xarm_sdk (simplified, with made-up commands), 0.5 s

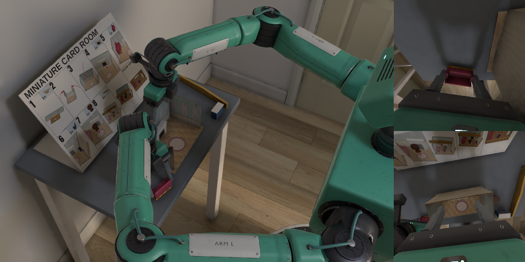R 650 -18 141, 9 0 -100, 0 -100 0, 75. L 560 153 29, -36 11 -93, -30 -95 0, 64. Base. Camera 184 718 1103, 27 -57 -78, -90 -44 2
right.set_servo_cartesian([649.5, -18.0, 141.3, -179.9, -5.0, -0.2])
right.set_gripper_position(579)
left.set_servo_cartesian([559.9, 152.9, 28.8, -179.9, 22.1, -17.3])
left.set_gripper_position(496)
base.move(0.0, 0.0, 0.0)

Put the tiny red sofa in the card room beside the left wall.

right.set_servo_cartesian([600.3, -92.5, 141.5, -179.7, 0.1, -1.9])
right.set_gripper_position(556)
left.set_servo_cartesian([520.1, 152.3, 107.6, -179.5, 22.2, -33.5])
left.set_gripper_position(420)
